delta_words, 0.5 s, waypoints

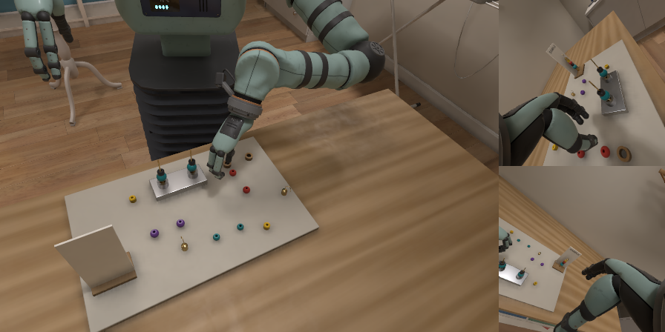R -260 267 428, 0 100 0, 13 0 -99, 81, tips 13 -10 103, 18 89 104, 3 90 105. L -15 487 415, 0 100 0, 44 0 90, 28, tips 12 -19 105, 20 -60 106, 5 -59 105. Camera 1401, 6 76 65, 100 -8 0

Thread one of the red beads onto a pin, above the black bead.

R left 1 tipaway 0 L right 21 down 10 away 19 tipaway 0 close 1t500500500i500500500m500500500
